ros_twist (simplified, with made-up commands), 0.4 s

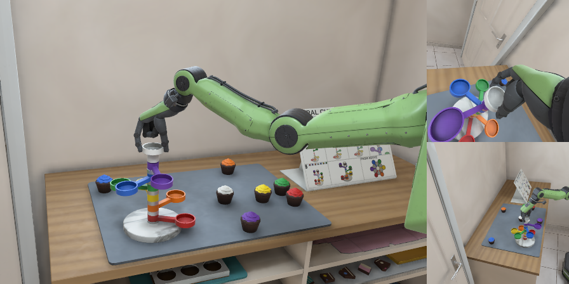R 772 -163 257, 0 0 -100, 100 -2 0, 26, tips -4 17 125, 36 72 126, 6 44 70, -10 43 62. Base. Camera 134 739 671, 42 -84 -34, -88 -46 5

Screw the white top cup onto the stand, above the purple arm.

twist: {linear: {x: 0.000, y: 0.000, z: 0.000}, angular: {x: 0.00, y: 0.00, z: 0.00}}
gripper: {position: 0.018}
thumb: {thumb_x: 0.021, thumb_y: -0.003, thumb_z: -0.007}
index: {index_x: -0.020, index_y: 0.009, index_z: -0.002}
middle: {middle_x: 0.000, middle_y: 0.000, middle_z: 0.000}
ring: {ring_x: 0.000, ring_y: 0.000, ring_z: 0.000}
cmd_vel: {linear: {x: 0.000, y: 0.000}, angular: {z: 0.000}}
